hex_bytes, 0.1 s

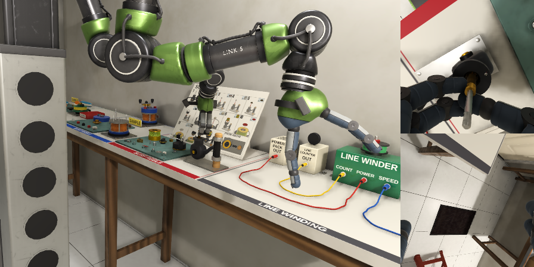R 251 154 539, 52 82 -24, 82 -56 -14, 126, tips 0 -75 146, 12 74 147, -12 74 147. L 24 243 1102, -3 100 -9, -19 8 98, 0, tips 0 0 126, 12 -8 133, -12 1 128. Base. Camera 338, 1 21 98, 100 -7 0

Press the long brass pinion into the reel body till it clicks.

8008008008008008000008008008008008008008008008007F37FE801800800800DA680086980180078C800800799801800800800
